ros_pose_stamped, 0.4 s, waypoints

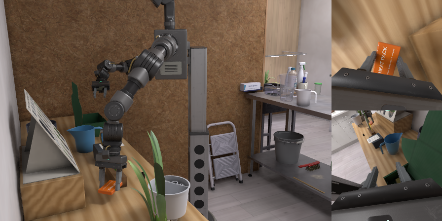R 499 -44 249, -6 85 -53, 100 7 0, 50. L 283 812 60, 8 23 -97, 95 -31 0, 57. Base. Camera 34 1928 624, 2 -97 -23, -100 -2 -2
right_pose: {position: {x: 0.4990, y: -0.0437, z: 0.2491}, orientation: {x: -0.595, y: -0.641, z: -0.330, w: 0.355}}
right_gripper: {position: 0.0501}
left_pose: {position: {x: 0.2827, y: 0.8116, z: 0.0603}, orientation: {x: -0.804, y: -0.582, z: -0.100, w: 0.073}}
left_gripper: {position: 0.0572}
base: {forward: 0.0000, left: 0.0000, turn_left: 0.000}

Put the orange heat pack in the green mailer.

left_pose: {position: {x: 0.1999, y: 0.7992, z: 0.1051}, orientation: {x: -0.843, y: -0.524, z: -0.104, w: 0.065}}
left_gripper: {position: 0.0434}
